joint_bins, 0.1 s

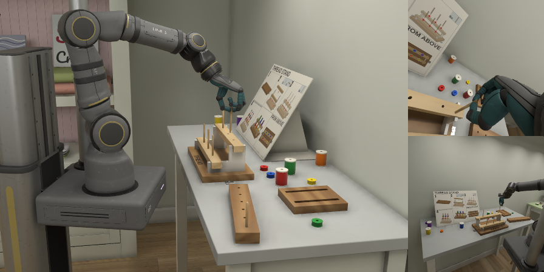R joints -30 -19 6 126 -33 49 62, 376 150 187, 4 0 -100, 99 -15 4, 0, tips 15 30 90, 16 44 92, 6 36 59. Torso joints 495. Base. Camera 455 -1139 465, -12 96 -26, 99 12 0

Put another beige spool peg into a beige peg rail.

125 135 134 123 126 126 131 0 128 128 128 128 128 128 128 128 128 128 128 128 128
